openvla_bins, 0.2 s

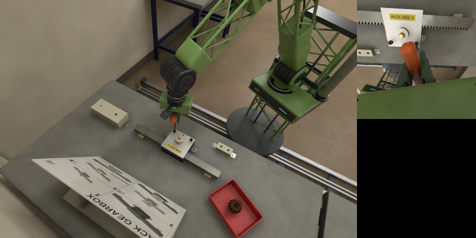R -14 8 778, -5 60 80, -97 -22 11, 17. Base. Camera 763, 4 -59 -81

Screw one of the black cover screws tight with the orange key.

128 126 125 130 105 96 0 128 128 128
